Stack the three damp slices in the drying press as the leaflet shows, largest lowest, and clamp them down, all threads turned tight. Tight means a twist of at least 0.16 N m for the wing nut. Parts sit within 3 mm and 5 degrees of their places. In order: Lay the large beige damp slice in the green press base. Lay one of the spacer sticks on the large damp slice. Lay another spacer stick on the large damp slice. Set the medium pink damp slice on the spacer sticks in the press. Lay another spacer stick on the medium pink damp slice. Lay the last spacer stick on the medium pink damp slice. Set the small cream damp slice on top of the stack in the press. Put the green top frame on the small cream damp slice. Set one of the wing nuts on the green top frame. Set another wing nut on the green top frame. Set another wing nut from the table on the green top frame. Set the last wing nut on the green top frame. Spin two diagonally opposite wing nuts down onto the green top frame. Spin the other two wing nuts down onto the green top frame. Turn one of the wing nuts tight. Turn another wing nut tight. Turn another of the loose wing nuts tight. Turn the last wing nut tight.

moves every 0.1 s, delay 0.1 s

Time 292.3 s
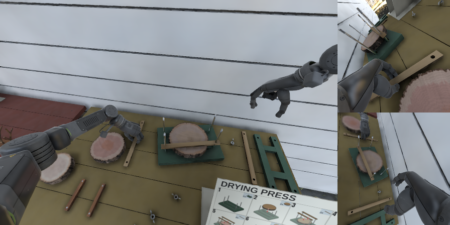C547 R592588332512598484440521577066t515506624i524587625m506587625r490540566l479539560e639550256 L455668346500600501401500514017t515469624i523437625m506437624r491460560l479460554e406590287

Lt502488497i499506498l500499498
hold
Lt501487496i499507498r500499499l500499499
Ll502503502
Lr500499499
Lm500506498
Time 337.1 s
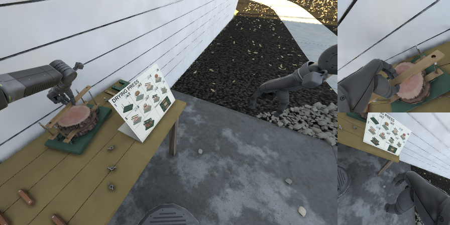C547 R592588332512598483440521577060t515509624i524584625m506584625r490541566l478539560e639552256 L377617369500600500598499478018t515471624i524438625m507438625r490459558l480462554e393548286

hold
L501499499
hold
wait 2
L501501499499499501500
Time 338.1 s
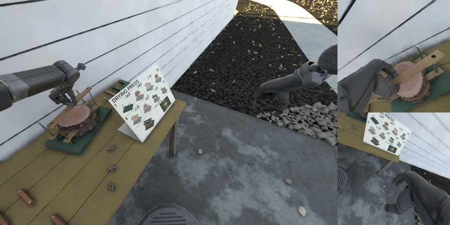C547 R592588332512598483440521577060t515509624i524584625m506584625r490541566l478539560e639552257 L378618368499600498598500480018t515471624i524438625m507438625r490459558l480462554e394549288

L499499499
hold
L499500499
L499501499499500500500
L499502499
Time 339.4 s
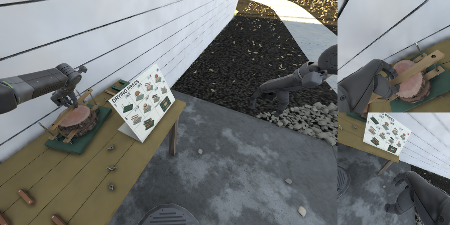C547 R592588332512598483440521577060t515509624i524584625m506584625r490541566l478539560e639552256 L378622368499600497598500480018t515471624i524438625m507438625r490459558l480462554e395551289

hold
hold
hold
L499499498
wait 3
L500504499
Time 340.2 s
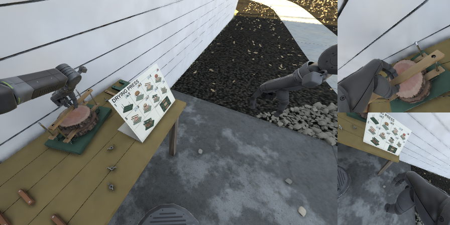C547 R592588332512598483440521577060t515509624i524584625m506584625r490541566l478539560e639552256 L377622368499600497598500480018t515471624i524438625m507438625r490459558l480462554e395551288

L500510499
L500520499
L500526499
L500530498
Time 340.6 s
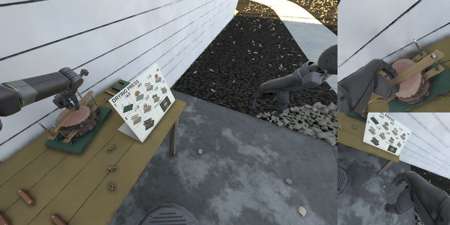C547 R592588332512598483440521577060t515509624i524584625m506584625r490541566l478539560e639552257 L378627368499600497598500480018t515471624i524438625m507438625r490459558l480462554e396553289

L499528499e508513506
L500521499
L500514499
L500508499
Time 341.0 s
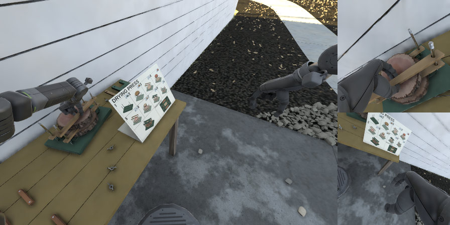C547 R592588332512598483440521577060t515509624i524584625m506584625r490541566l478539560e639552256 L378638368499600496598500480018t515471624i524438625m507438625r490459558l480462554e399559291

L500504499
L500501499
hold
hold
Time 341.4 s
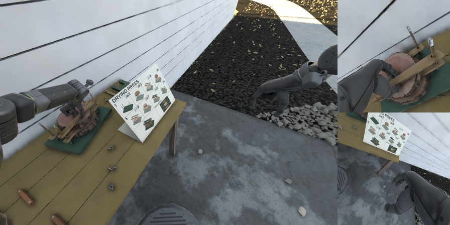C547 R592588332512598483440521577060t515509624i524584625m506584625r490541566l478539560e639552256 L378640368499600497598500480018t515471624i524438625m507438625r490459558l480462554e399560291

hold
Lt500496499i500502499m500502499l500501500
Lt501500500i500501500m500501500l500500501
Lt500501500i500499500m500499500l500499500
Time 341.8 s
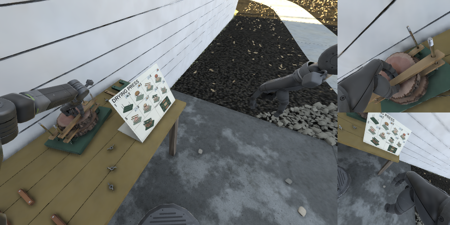C547 R592588332512598483440521577060t515509624i524584625m506584625r490541566l478539560e639552256 L378640368499600497598500480019t515471624i524438625m507437625r490459558l479462554e399560291

Lt500501500i500498500m500498500l501499500
Lt500502500i500497500m500497500l501500500
Lt500503500i500497500m500497500
Lt500507500i500492500m500492500r500500503l500500502
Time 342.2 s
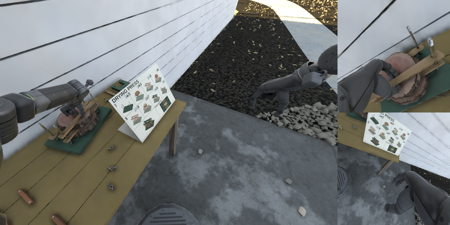C547 R592588332512598483440521577060t515509624i524584625m506584625r490541566l478539560e639552256 L378640368499600497598500480023t515473624i524435625m507435625r490459557l479461554e399560291

Lt500505500r500501504l500500502
Ll500499504
Lr500499504
L499497499i499499500r500499504l500500503
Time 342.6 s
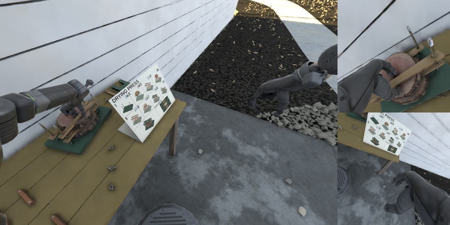C547 R592588332512598483440521577060t515509624i524584625m506584625r490541566l478539560e639552256 L378640368499600497598500480036t515479624i524428625m507428625r490460561l479461557e399560291

L499493499l500500502
L500484499r500500502
L500472498
L500459498r500501501
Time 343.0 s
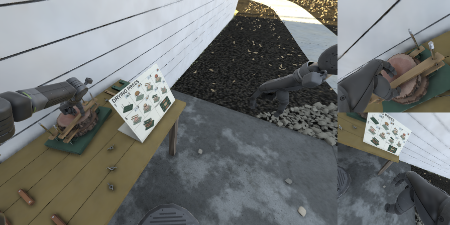C547 R592588332512598483440521577060t515509624i524584625m506584625r490541566l478539560e639552256 L378636368499600497598500480037t515479624i523427625m507428625r490459565l479461560e398559291

L499450499
L500453499r500500501e494477494
L499463499e497481496
L500478499e499488497
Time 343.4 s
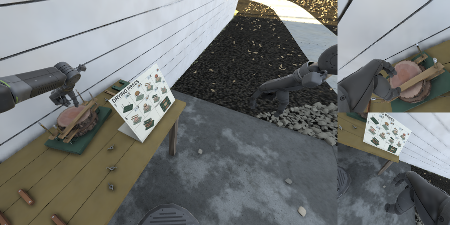C547 R592588332512598483440521577060t515509624i524584625m506584625r490541566l478539560e639552257 L378618368499600497598500480037t515479624i523427625m507428625r490460566l479461560e395550288

L500490499
hold
hold
L499499499
hold
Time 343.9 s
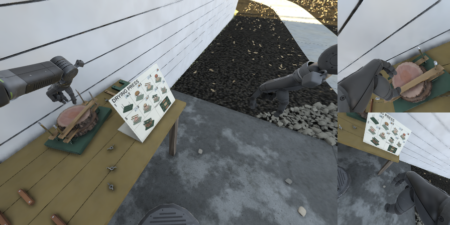C547 R592588332512598483440521577060t515509624i524584625m506584625r490541566l478539560e639552257 L378614368499600497598500480037t515479624i523427625m507428625r490460566l479461560e394547287

B502499504
L500499499 B505497510
B508494518
B512492525
B516490533
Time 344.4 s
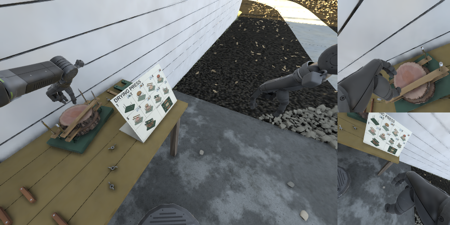C547 R592588332513598484440521577060t515509624i524584625m506584625r490541566l478539560e640552257 L378614368499600497598500480037t515479624i523427625m507428625r490460566l479461560e395547288

B519488540
B522486546
B525485552
B528483558
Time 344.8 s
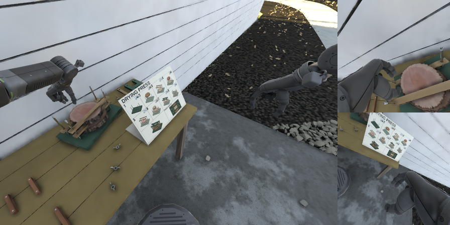C547 R592588332512598483440521577060t515509624i524584625m506584625r490541566l478539560e639552257 L378614368499600497598500480037t515479624i523427625m507428625r490460566l479461560e395547288

B530481563
B532480567
B535479573
B537479577
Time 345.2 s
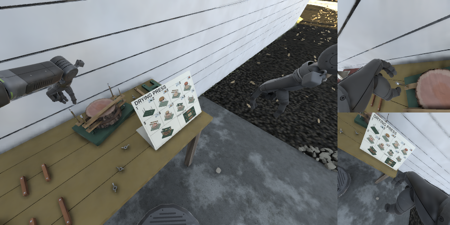C547 R592588332512598483440521577060t515509624i524584625m506584625r490541566l478539560e639552257 L378614368499600497598500480037t515479624i523427625m507428625r490460566l479461560e394547288

B538478579
B540477582
B541476584
B542476585
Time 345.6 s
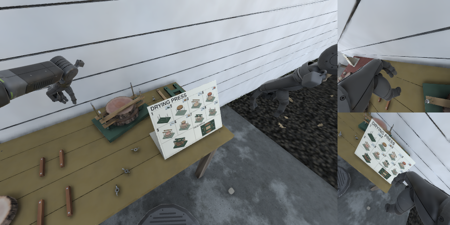C547 R592588332512598483440521577060t515509624i524584625m506584625r490541566l478539560e639552257 L378614368499600497598500480037t515479624i523427625m507428625r490460566l479461560e394547288

B541476585
B541476585
B541476585
B540477583
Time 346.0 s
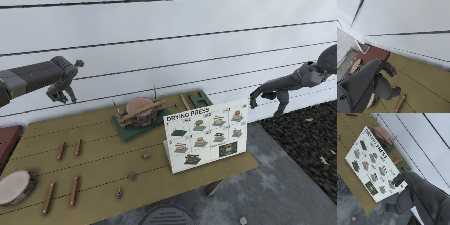C547 R592588332512598483440521577060t515509624i524584625m506584625r490541566l478539560e639552257 L377614368499600497598500480037t515479624i523427625m507428625r490460566l479461560e394547288

B539477581
B538478578
B537478575
B535480572
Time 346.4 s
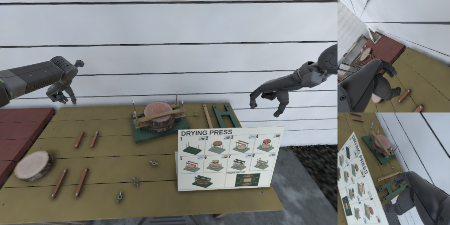C547 R592588332512598483440521577060t515509624i524584625m506584625r490541566l478539560e639552257 L377614368499600497598500480037t515479624i523427625m507428625r490460566l479461560e394547287

B532481567
B529482561
B526483555
B524486550
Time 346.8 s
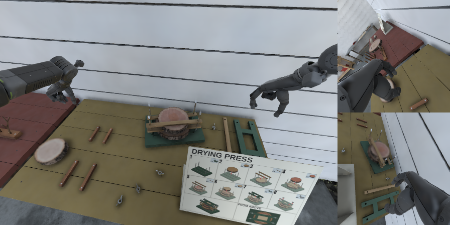C547 R592588332512598483440521577060t515509624i524584625m506584625r490541566l478539560e639552256 L377614368499600496598500480037t515479624i523427625m507428625r490460566l479461560e394547287

B521488543
B518489537
B513491529
B510493523
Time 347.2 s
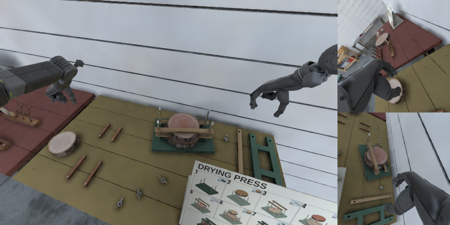C547 R592588332512598483440521577060t515509624i524584625m506584625r490541566l478539560e639552256 L377614368499600497598500480037t515479624i523427625m507428625r490460566l479461560e394547287

B507495515
B504497508
hold
hold
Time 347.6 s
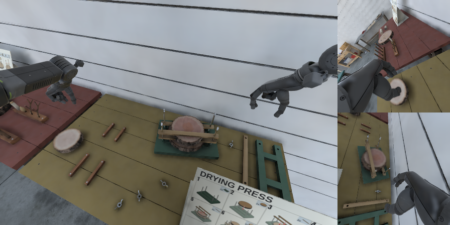C547 R592588331512598483440521577060t515509624i524584625m506584625r490541566l478539560e639552256 L377614368499600497598500480037t515479624i523427625m507428625r490460566l479461560e394547287

Rt500501500i500499500 L499499498500501500500
R500503499500504500500t500503500i500498500m500499500 L501497496500504500500
R502508498501509500500t500513499i499494500m500494499r500500498l501500499 L504495492500509499500
R503514497502516500500t500502500i500499500m500499500r500499500l501500500 L509491486499516498500
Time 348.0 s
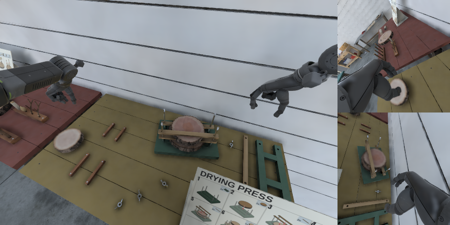C547 R592588332512598483441521578059t515510624i524584625m506584625r490541566l478539560e639552256 L378614368499600497598500478037t515479624i523427625m507428625r490460566l479461560e394547287

R504519495502522501500t500512499i500493500m500494500r500500498l500500499 L513487479499523497500
R505525494502528501500t500496500i500501500m500500501r500500501l500500501 L515485474499529497500
R507529493503532501500t500496500i500501500 L516484471499532497500
R506531494503534500500 L517483471498533496500e474496459
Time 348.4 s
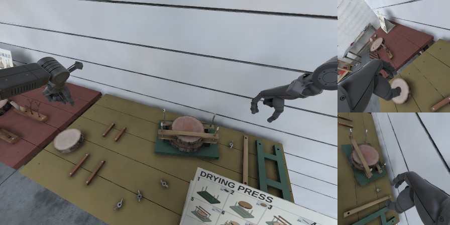C547 R593596331506598482465519592044t515520624i524578625m506579625r490540565l479539559e641553251 L382610361501600495587497451037t515479624i523427625m507428625r490460566l479461560e384544275

R506531495503534500500i500501500m500501500 L518483472498534496500e478496460
R506531495503533500500 L518484472497534497500
R507531495503534500500 L519484472497534498500
R506531494503534499500 L519483472496534498500
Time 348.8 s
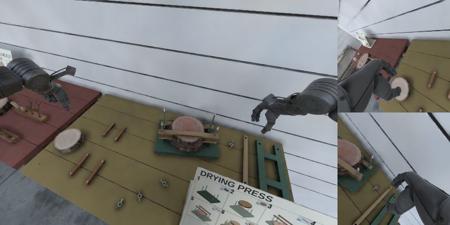C547 R596609329499599485510515598053t515513624i524581625m506581625r490540566l479539560e641555248 L390604350502600492556492418037t515479624i523427625m507428625r490460566l479461560e375543259

R506531494503534499500 L518483472496534498500
R506531494503534498500 L518483472496534498500
R506531495502534498500 L518483472496534499500
R505531495502534498500 L519483472496534499500
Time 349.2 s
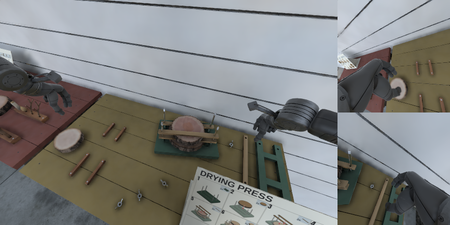C547 R598622327494599491553511584053t515513624i524581625m506581625r490540566l479539560e641557252 L397597339500599487512487402037t515479624i523427625m507428625r490460566l479461560e371545248

R506532495502535498500e491511527 L519484472496534500500
R506531495502534498500e490513526 L517486474496531500500
R506529496501533497500e489514526 L515487478496527500500
R505531494500534497500 L511489483497521500500
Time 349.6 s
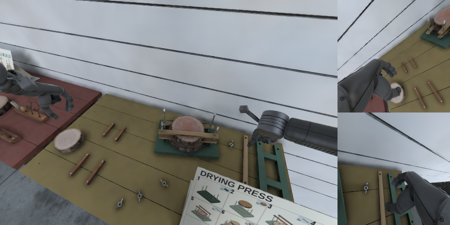C547 R601634325494600497586507551053t515513624i524581625m506581625r490540566l479539560e637562262 L405591328493598484468482407037t515479624i523427625m507428625r490460566l479461560e369546242

R505531495501534497500 L508492489498514500500
R506531495501534497500 L504497494499507500500
R505531495500533498500 L502499498499503500500
R504528495500531498500 L500499499
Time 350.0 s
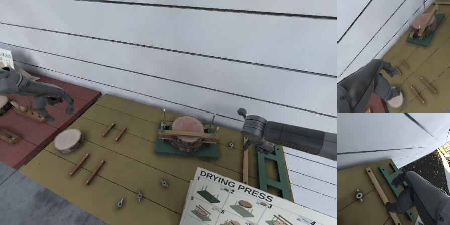C547 R603647323497600500600503507053t515513624i524581625m506581625r490540566l479539560e632570271 L408588323489598483449480417037t515479624i523427625m507428625r490460566l479461560e369546241

R503525496500527498500
R503518498500520498500
R502512499500513499500
R501505499500507500500
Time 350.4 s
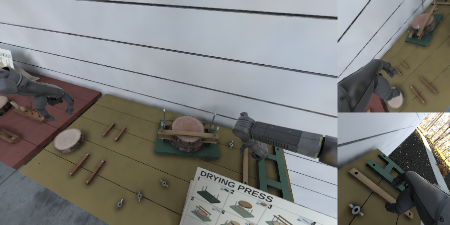C547 R605657322500600500595500470053t515513624i524581625m506581625r490540566l479539560e627577276 L408588322489598482448479417037t515479624i523427625m507428625r490460566l479461560e369546241

hold
hold
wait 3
R501500501 L501500500
hold
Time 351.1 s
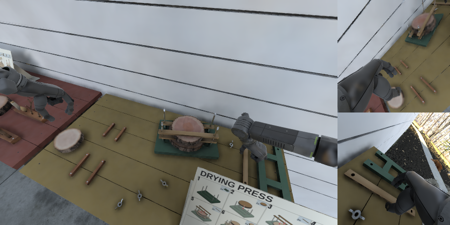C547 R605659322500600500593500464053t515513624i524581625m506581625r490540566l479539560e626578276 L408588323489598482448479417037t515479624i523427625m507428625r490460566l479461560e369546242

R501500501
hold
hold
hold
R500506499t500506500i500494500m500494500
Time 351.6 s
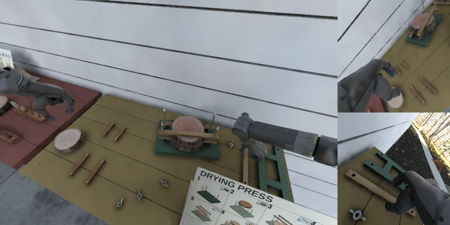C547 R605659322500600500593500464053t515513624i524581625m506581625r490540566l479539560e626579277 L408588323489598482448479417037t515479624i523427625m507428625r490460566l479461560e369546242

R499513499t500511500i500489500m500489500
R499518499t500512500i500488500m500488500e494506505
R499516500t500511500i500488500m500488500
R500513500t500508500i500495500m500495500
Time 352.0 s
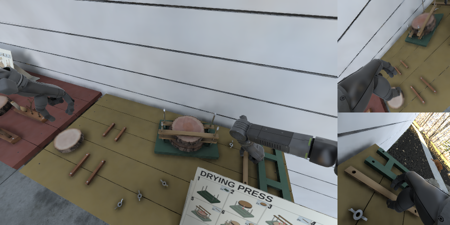C547 R605664322500600500593500464031t515524624i524570625m506570625r490540566l479539560e624580277 L408588323489598482448479417037t515479624i523427625m507428625r490460566l479461560e369546242

R500510500t500502500i500495500m500495500
R500507499t500503500
R500504499t500505498i500496499m500496498r500500499l500500499
R501502499t501515496i499493498m499492497r500500497l500500497
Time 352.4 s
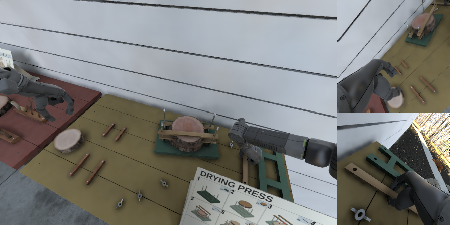C547 R604668322500600500593500464020t515528624i524564625m506564626r490540566l479539560e623582278 L408588323489598482448479417037t515479624i523427625m507428625r490460566l479461560e369546242

Rt502520493i498490497m499490496l501500497
Rt502518494i499491497r500500497
Rr500500497l501501497
Rt501516496m500492497
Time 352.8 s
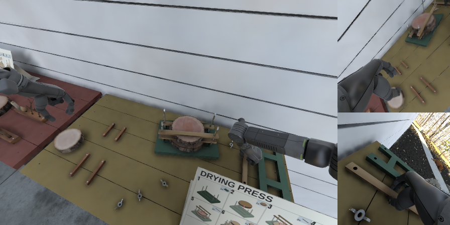C547 R605669322500600500593500464017t515531624i523563625m506562625r490540563l479539557e623582278 L408588323489598482448479417037t515479624i523427625m507428625r490460566l479461560e369546242

Rt501514496i499493498r500500497
Rt501513496m500493497r500500497l500500498
Rt501511497i499494499m500494498l500500498
Rt500510497m500495498r500501497l500500498
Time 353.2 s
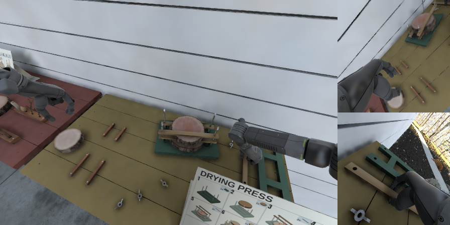C547 R605669322500600500593500464017t515530624i524563625m506562625r490540559l479540554e623582278 L408588323489598482448479417037t515479624i523427625m507428625r490460566l479461560e369546242

Rt500509498i499495499l500501498
Rt500508498i499496499m500496499
Rl502498502
hold
